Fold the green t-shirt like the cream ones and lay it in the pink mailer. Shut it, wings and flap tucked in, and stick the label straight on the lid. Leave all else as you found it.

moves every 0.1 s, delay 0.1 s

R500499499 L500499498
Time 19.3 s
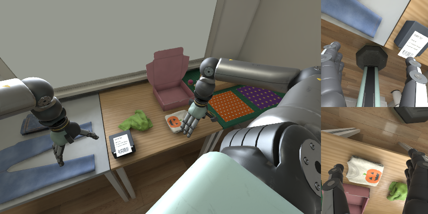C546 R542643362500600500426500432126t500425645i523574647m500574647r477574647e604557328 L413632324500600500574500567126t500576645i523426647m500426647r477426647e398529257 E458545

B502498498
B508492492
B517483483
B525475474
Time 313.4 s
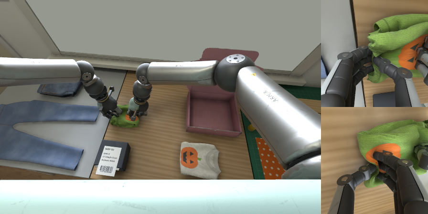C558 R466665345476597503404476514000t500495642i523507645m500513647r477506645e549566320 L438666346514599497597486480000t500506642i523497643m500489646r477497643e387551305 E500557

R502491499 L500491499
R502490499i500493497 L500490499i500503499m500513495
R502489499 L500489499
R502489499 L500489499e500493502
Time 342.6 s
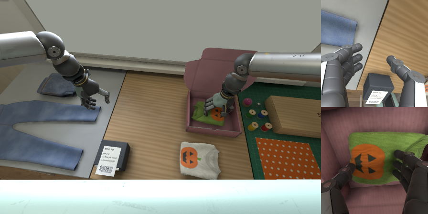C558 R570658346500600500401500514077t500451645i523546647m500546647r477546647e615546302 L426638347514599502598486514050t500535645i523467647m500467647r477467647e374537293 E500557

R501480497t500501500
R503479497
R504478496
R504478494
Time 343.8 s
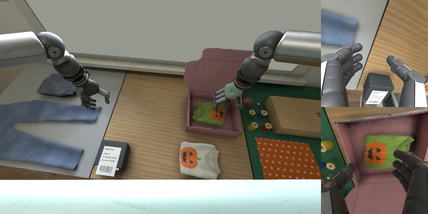C558 R574636341500600500401500514076t500452645i523546647m500546647r477546647e623535293 L426639348514599502598486514050t500535645i523467647m500467647r477467647e374537293 E500557

hold
R499493498500497500500t500503500i500496500m500497500r500497500 L503498499500495501500
R499486497500493500500t500507500i500493500m500494500r500493500 L505497499500490501500
R499483496500492500500t500510500i500490500m500490500r500490500 L506497500499489501500
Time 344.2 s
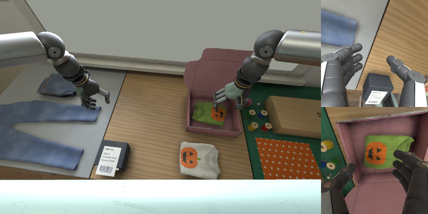C558 R574635341500600500401500513075t500452645i523545646m500545647r477546647e623535293 L426639348513599502598486517050t500535645i523467647m500467647r477467647e375537293 E500557

R499484496500492500500t500511500i500495500m500490500r500490500e500490498 L507497500499489501500
R499484497500491500500t500504500i500495500m500495500r500495500e498488499 L508496500499488501500
R499484498500491500500t500505500i500495500m500496500r500496500e499491499 L508497500499488501500
R498483497500491500500t500503500i500498500m500498500r500498500 L508496501499487501500
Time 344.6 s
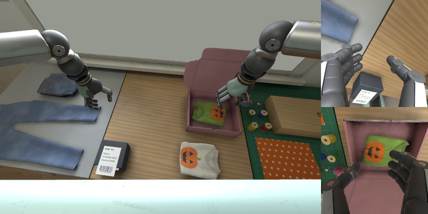C558 R573628340500600500400500500056t500462645i523537647m500535647r477535647e623530291 L429637348512599503593488534050t500535645i523467647m500467647r477467647e376537295 E500557

R498483497500491500500t500509498i500496499m500495499r500495499 L509496501499487502500
R499484497500491500500t500502500i500498500m500499500r500499500e497488499 L510496501499487502500
R499483498500490500500i500499500e495482499 L511495502499486501500
R498483498500490500500m500501500 L511495502499486501500
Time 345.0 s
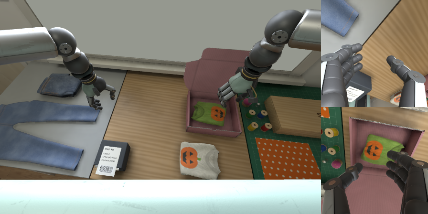C558 R573621339500600500401500486047t500467644i523533646m500532646r477532646e623527290 L433636349509600503585491552050t500535645i523467647m500467647r477467647e379537298 E500557

R498483498500489500500 L512494502499485502500
R499483498500489499500 L513494502499485502500
R499483499501489498500 L514494502499484501500
R498484500502489498500e494485500 L516494502499484501500
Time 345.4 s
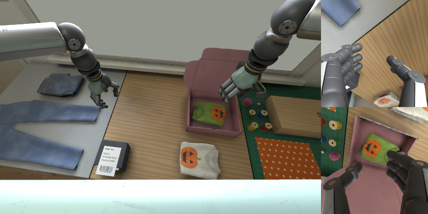C558 R572614338501600500405501470050t500465645i523533646m500533647r477533647e623521289 L438634350506600503571494570050t500535645i523467647m500467647r477467647e384537302 E500557

R497485499503489497500e492480499 L516493502499483502500e518495513
R497485499503488497500e493483499 L516493503499483502500e521490514
R497484500503488497500 L517492504499482502500e522487513
R498485501503488497500 L518492504498482502500e523489513
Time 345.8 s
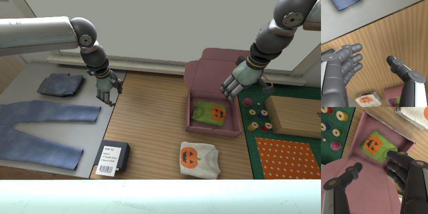C558 R572608339504600505411506454050t500465645i523533646m500533647r477533647e621515287 L445631352503600502552497586050t500535645i523467647m500467647r477467647e390534307 E500557

R498486501503488496500 L519492504498482500500e522489511
R498485502503488496500 L519492504499485495500e509494504
R497486502503488496500 L518492504500489489500e494502497
R496486502504487497500 L518491504501490485500
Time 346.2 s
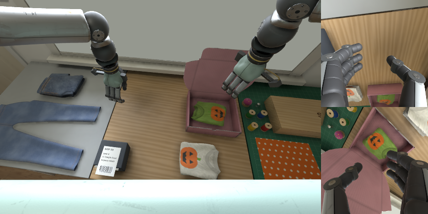C558 R571602340508599510422512439050t500465645i523533646m500533647r477533647e619510286 L453628354504600500528499596050t500535645i523467647m500467647r477467647e397530311 E500557

R496486502504487497500e495488497 L519491504501491483500
R497487503503488496500e492484497 L520491505501492483500e483518492
R498487503503488496500e492486498 L521491506501492483500
R498488504503489497500 L522491506500491484500
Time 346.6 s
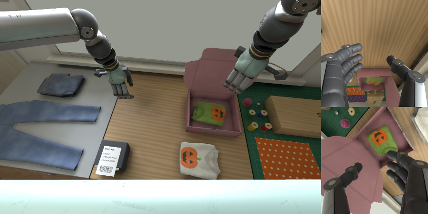C558 R570597341510598516434519428050t500465645i523533646m500533647r477533647e617505285 L461625356524597503515494599050t500535645i523467647m500467647r477467647e390535307 E500557

R498487504503489497500 L523490506500491484500
R498488504503489497500 L523490505501492485500
R498488504503489497500 L522491505501493485500
R498488504503489497500 L523491505501493485500
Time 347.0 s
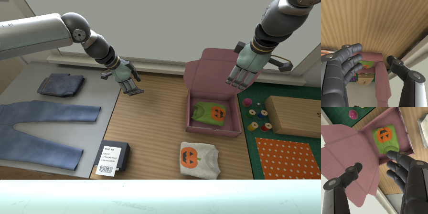C558 R569591344512597523450526417050t500465645i523533646m500533647r477533647e617502283 L473620360547588508499491600050t500535645i523467647m500467647r477467647e385541304 E500557

R498488504503490497500 L522491506501492486500
R498488505504491497500 L522490506501492487500
R498489506504491498500 L522490506501493487500
R499490509505491499500 L522491505500494487500
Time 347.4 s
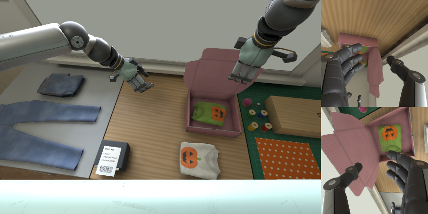C558 R568586347512595529464532412050t500465645i523533646m500533647r477533647e617501282 L483616363563576516486492599050t500535645i523467647m500467647r477467647e383547302 E500557

R500490512505492499500 L521491505500494488500
R500489514505493499500e498497499 L520492505501494489500
R499490515505493499500 L520492505501494489500
R500490516505493498500 L520492504501494489500
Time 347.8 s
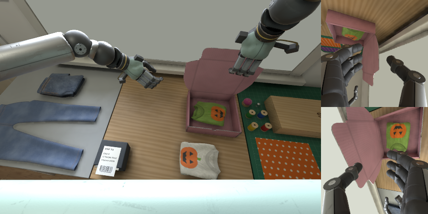C558 R568582352509592537476538411050t500465645i523533646m500533647r477533647e617500280 L492613366574564522476495597050t500535645i523467647m500467647r477467647e383553301 E500557

R500491517505493498500 L520491505501494489500
R500491517505493499500e502506504 L521492505500494489500e506511503
R501492516504494499500 L519492504500495490500
R501494509503497500500 L511495502501497494500
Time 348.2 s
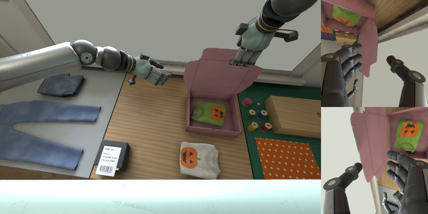C558 R568578360507589544487545412050t500465645i523533646m500533647r477533647e618501281 L502609369581551529467499594050t500535645i523467647m500467647r477467647e384559302 E500557

L503498500
hold
hold
hold
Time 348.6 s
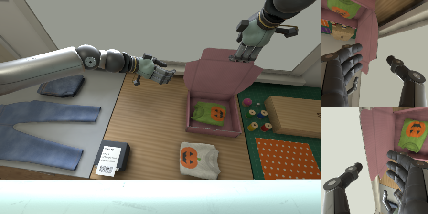C558 R568577363506588547489547412050t500465645i523533646m500533647r477533647e618502281 L504608370582547532464500593050t500535645i523467647m500467647r477467647e385561302 E500557

hold
hold
L499500499
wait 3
R500500504t500504500i500497500m500497500r500496500
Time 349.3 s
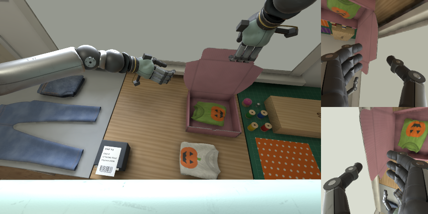C558 R568577363506588547489547412050t500465645i523533646m500533647r477533647e618502281 L504608370582547532464500593050t500535645i523467647m500467647r477467647e385561302 E500557

R501502509t500505500i500495500m500495500r500495500
R501503511t500501500i500499500m500499500r500499500
R501504511t500504499i500498500m500498500r500498500
R501505511t500502500
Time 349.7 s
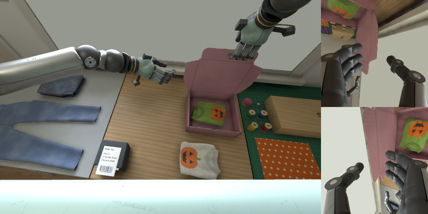C558 R568578366506588546489547412044t500468645i523530646m500530647r477530647e617502283 L504608370582547532464500593050t500535645i523467647m500467647r477467647e385561302 E500557

R501506510t500502500i500499500
R501507508t500505499i500498500m500497499r500497499
R501509506t500503500i500498500m500497500r500497500
R500510505t500504500i500496500m500495500r500495500
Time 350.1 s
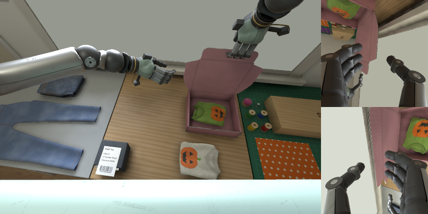C558 R569581371506588546489547412040t500471645i523529646m500529646r477528647e616504286 L504608370582547532464500593050t500535645i523467647m500467647r477467647e385561302 E500557

R500511504i500496500
R500511503t500500501i500500501m500501500r500499500e500512508
R501511502t500504500i500498500m500499500r500498500e501513508
R501512500t500501500i500499500r500499500e501510506
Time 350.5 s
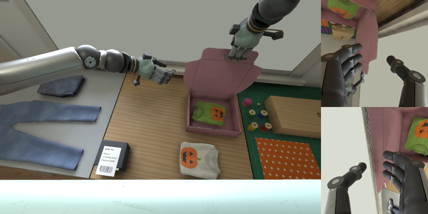C558 R569586373505588547489547412033t500474645i523526647m500525646r477524647e616507288 L504608370582547532464500593050t500535645i523467647m500467647r477467647e385561302 E500557

R500510499t500502500m500499500e499506505
Rt500499500i500498500m500498500e499504504
R499500499t500499500
Rt500499500
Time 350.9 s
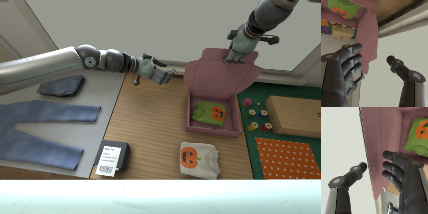C558 R569590374505588547489547412031t500476645i523525647m500524646r477523647e616510289 L504608370582547532464500593050t500535645i523467647m500467647r477467647e385561302 E500557

Rt500502500i500499500r500498500
Rt500502500r500499500
R500499498t500505499i500498500m500498500r500498500
Rt500501500i500498500
Rt500503499r500498500
Rt500501500r500499500
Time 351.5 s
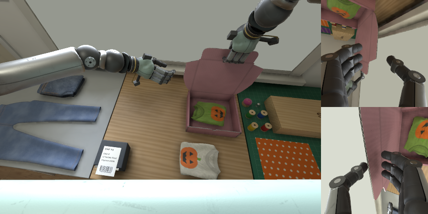C558 R569590374505588547489547412025t500478644i523521647m500521646r477521646e616510289 L504608370582547532464500593050t500535645i523467647m500467647r477467647e385561302 E500557

Rt500500501
Rt500503500i500498500m500499500r500499500
Rt500501500i500499500
R499500498t500503500i500496500m500496500r500497500
Rt500502499i500499500m500499500r500499500
R500499497t500506498i500497499m500498499r500497499
R500499497t500502500i500498500m500498500r500498500
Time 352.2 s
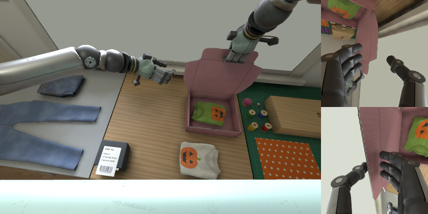C558 R569591374505588547489547412020t500481644i523519646m500519646r477518646e616510289 L504608370582547532464500593050t500535645i523467647m500467647r477467647e385561302 E500557

Rt500503501i500496501m500496501r500496501
R499499498t500502501i500496501m500497501r500496501
R499499497t500504500i500495500m500496500r500495500
Rt500504500i500495500m500495500r500495500
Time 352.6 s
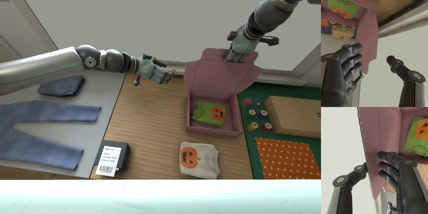C558 R569591373505588547489547412013t500484645i523515647m500516647r477515647e617510289 L504608370582547532464500593050t500535645i523467647m500467647r477467647e385561302 E500557

Rt500502499i500498499m500498499r500498499
R500500498t500505498i500497499m500497499r500497499
Rt500506498i500496499m500497499r500496499
Rt500508497i500496499m500496499r500496499
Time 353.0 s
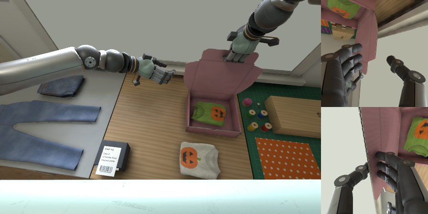C558 R569591373505588547489547412006t500488644i523511646m500512646r477511646e617510289 L504608370582547532464500593050t500535645i523467647m500467647r477467647e385561302 E500557

Ri500496498r500496498
R500499498m500497499r500496498
hold
Rt500507498i500497499
hold
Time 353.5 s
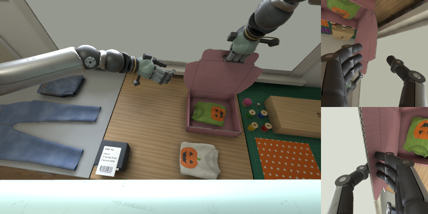C558 R569591372505588547489547412002t500490644i523509646m500510646r477510646e617510289 L504608370582547532464500593050t500535645i523467647m500467647r477467647e385561302 E500557

hold
R499500497504499499500
R499501495508499499500
R499501493509500500500
R499502493510500500500
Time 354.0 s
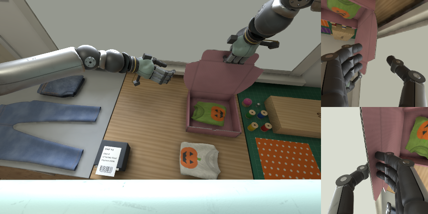C558 R569591371506585553490553416002t500490644i523510646m500510646r477510646e619511287 L504608370582547532464500593050t500535645i523467647m500467647r477467647e385561302 E500557

R499503494511499499500
R499504494511499499500
R499505494511500499500
R500507494511500499500e512522496
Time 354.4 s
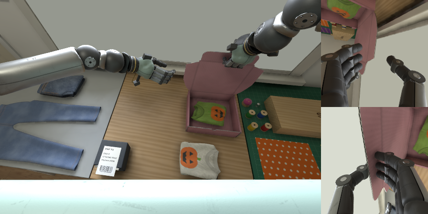C558 R568592370506575566491566425003t500489644i523509645m500509645r477509645e623514284 L504608370582547532464500593050t500535645i523467647m500467647r477467647e385561302 E500557

R500508494512499499500t500509496r500497500e514525494
R500509494513498499500e512520492
R500510494514498499500e512520491
R500512494514499499500e515530488
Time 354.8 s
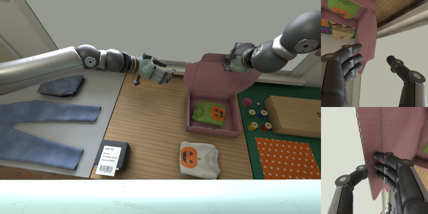C558 R568592368505562579493579439003t500488645i523509645m500508645r477508645e628521281 L504608370582547532464500593050t500535645i523467647m500467647r477467647e385561303 E500557

R499513495514499499500m500500501r500499500e516537484
R500513496514499499500e518540478
R499510497511498499500e516533478
R501507497509499499500e511525481
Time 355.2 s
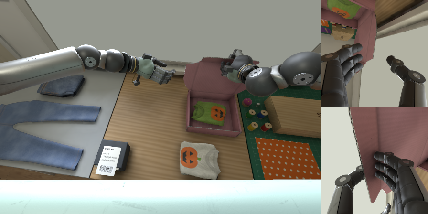C558 R567596366504545589494589455003t500488645i523508645m500509646r477507645e635535275 L504608370582547532464500593050t500535645i523467647m500467647r477467647e385561302 E500557

R499505498508499499500i500499500e507520490
R499505498507499499500e502518497
R501505499507499499500e499517504
R502505500508499498500e495517514
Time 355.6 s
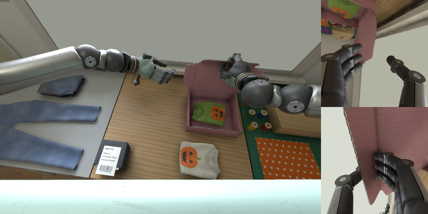C558 R567597366503536593495593465003t500488645i523508645m500509646r477507645e638544269 L504608370582547532464500593050t500535645i523467647m500467647r477467647e385561303 E500557

R503507501508500498500e490517521
R503507500509500498500e488521522
R503508500511499498500e487526522
R503510500512499498500e486531519
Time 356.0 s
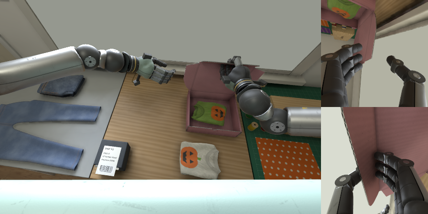C558 R567598365503524597497597476003t500488645i523508645m500509646r477507645e636550275 L504608370582547532464500593050t500535645i523467647m500467647r477467647e385561303 E500557

R503511500513499498500t500511495i500500501m500499499r500501500e486534514
R503512500513499498500e488533508
R503512500512499498500i500502502m500498499r500498499e490532502
R502512501511499498500m500499500e492531497
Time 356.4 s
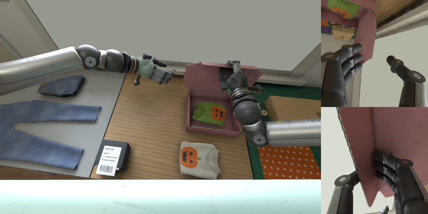C558 R568601366501506600499600494003t500487645i523506645m500508645r477508645e631563280 L504608370582547532464500593050t500535645i523467647m500467647r477467647e385561303 E500557

R502512501510499498500t500510496i500499500e493531493
R502512501510499497500t500511496e494529491
R502512501509499498500e494526492
R502512502509499498500t500513495e494524492
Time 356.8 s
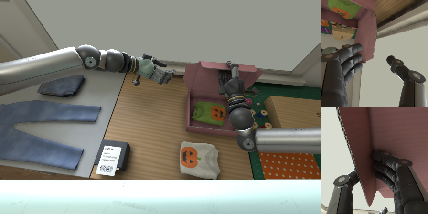C558 R568603367500490599501599510005t500484646i523506645m500507645r477506645e629575278 L504608370582547532464500593050t500535645i523467647m500467647r477467647e385561303 E500557

R502511501506499498500e495518493
R502509499502500499500
hold
hold
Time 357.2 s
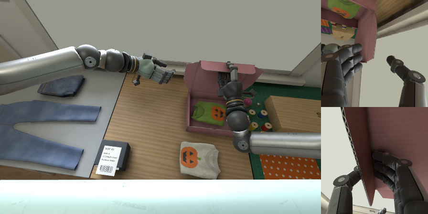C558 R568604367499482598502598518007t500482646i523506645m500507645r477506645e627582275 L504608370582547532464500593050t500535645i523467647m500467647r477467647e385561303 E500557

hold
hold
hold
hold
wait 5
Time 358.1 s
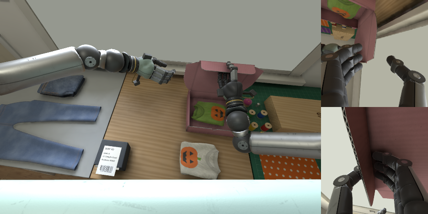C558 R568604367500482598502598518007t500482646i523506645m500507645r477506645e627582275 L504608370582547532464500593050t500535645i523467647m500467647r477467647e385561303 E500557

hold
hold
hold
hold
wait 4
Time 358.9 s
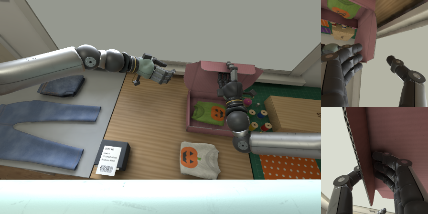C558 R568604367500482598502598518007t500482646i523506645m500507645r477506645e627582275 L504608370582547532464500593050t500535645i523467647m500467647r477467647e385561303 E500557

R501502499
R501499499t500511496i500502501m500502501r500503501e502500496
R501496499t500504498i500506501m500506501r500507501e503500494
R501496499t500502499i500507501m500506501r500507502e503501494
R501494499t500498499i500510501m500508501r500508501e503500495
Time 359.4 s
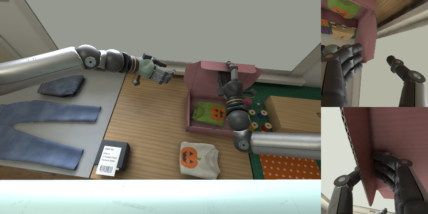C558 R568603367499482598502598518007t500484646i523507645m500509646r477508645e628582273 L504608370582547532464500593050t500535645i523467647m500467647r477467647e385561302 E500557

R501493499t500501499i500508502m500503501r500503501e503499495
R500495498t500497499i500510502m500505501r500505501
Rt500495499i500511501m500505500r500506500
R499499499t500494499i500510501m500505500
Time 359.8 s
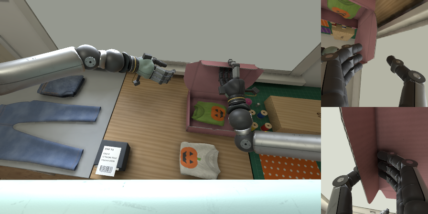C558 R568601367500483599502599517015t500482645i523516646m500515647r477515647e629582271 L504608370582547532464500593050t500535645i523467647m500467647r477467647e385561302 E500557

Ri500509501
Rt500497499
Rt500496499i500506500m500503500r500503500
Rt500496500i500506500m500503500r500503500
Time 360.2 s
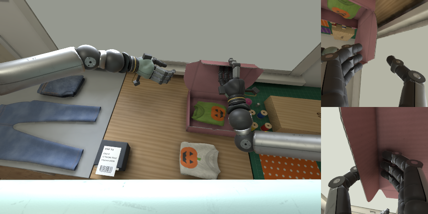C558 R568600367500483599502598517026t500476644i523524647m500520647r477520646e629581271 L504608370582547532464500593050t500535645i523467647m500467647r477467647e385561302 E500557

Rt500496500i500506500m500504500r500504500
Rt500495500i500506500m500504500r500504500
R500500498t500495500i500506500m500505499r500505500
R500499494t500492500i500508500m500507500r500507500
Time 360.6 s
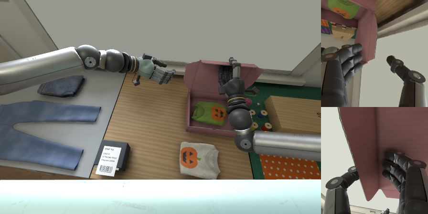C558 R568600367500483599502598517035t500471644i523529646m500524647r477524646e629582271 L504608370582547532464500593050t500535645i523467647m500467647r477467647e385561302 E500557

R501499489t500490500i500511500m500509500r500509500e503503492
R501498485t500489500i500508500m500508500r500508500e504505487
R501497483i500501500e504505486
R500497481t500498500i500497500m500503500r500503500e504504485
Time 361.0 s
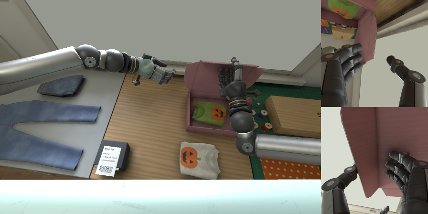C558 R569600363500483599502599517053t500461644i523539646m500532647r477533647e630582268 L504608370582547532464500593050t500535645i523467647m500467647r477467647e385561302 E500557

R500498480t500503500e503505484
R501498482e504504484
R501498483t500504500e503504485
R500499484e503503488
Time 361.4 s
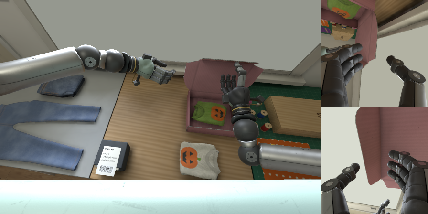C558 R569600356500483599502599517057t500460644i523536646m500535647r477535646e632584261 L504608370582547532464500593050t500535645i523467647m500467647r477467647e385561302 E500557

R500499487e502502491
R500498492
hold
R499499499
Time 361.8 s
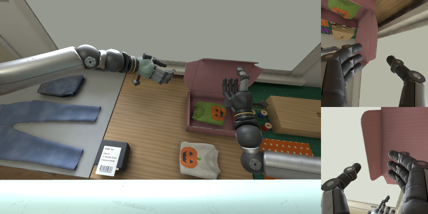C558 R570599351500483599502598517055t500462644i523536646m500535647r477535646e632585256 L504608370582547532464500593050t500535645i523467647m500467647r477467647e385561302 E500557

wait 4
R499499499
hold
hold
R504500497498498503500t500501500i500498500m500498500r500498500e505493493 L501500499500500499500t500498500i500502500m500502500r500502500
R510501496495497506500t500505500i500495500m500495500r500495500e510486485 L503501500501499499500t500497499m500501500r500501500
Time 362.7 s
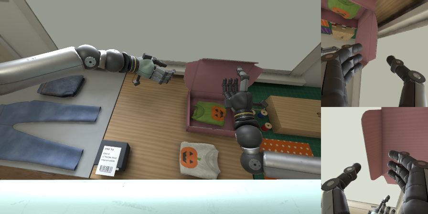C558 R569599350500483598502598517055t500463644i523536646m500535647r477535646e632585257 L504608370582547532464500593050t500535645i523467647m500467647r477467647e385561302 E500557

R513502496494497507500e512482484 L504502499501499498500t500493499i500503500m500503500r500503500
R513502496495497507500t500500501i500500501m500499500r500499500e512480486 L504502499t500498500i500501500m500501500r500501500
R513502496494496507500t500504500i500498500m500498500r500498500e511476487 L504503500501499498500m500501500r500501500
R513502496494496508500t500501500m500499500r500499500e511473490 L504503501501499498500t500502500
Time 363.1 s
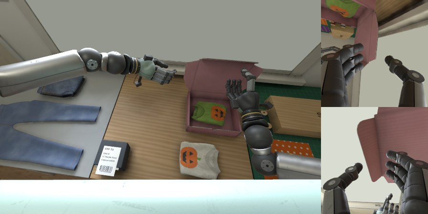C558 R574600349497490599491599510048t500466645i523533647m500531647r477531647e637578250 L506609370583545533463500593043t500531645i523469647m500469647r477469647e385563303 E500557

R513502496494496508500t500502500i500498500 L504502500501499498500
R513502497494496508500t500505499i500497499m500497499r500497499 L504502500501499498500t500501500
R514502497493496508500t500501500i500499500m500500499r500499500 L505503500501499498500
R515501497493496509500m500501500r500501500 L505503500501499498500
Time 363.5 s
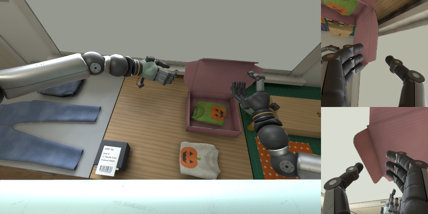C558 R580602348491498600479598500044t500468645i523531647m500530646r477530646e642565246 L508610371584542535462500592045t500532645i523469647m500469647r477469647e387565303 E500557

R515501496493496510500 L505502501501499497500
R514503496493496510500r500501500 L505502501501499497500
R514503497492495510500 L505503500501499498500
R515502497492495510500 L505503501502499498500
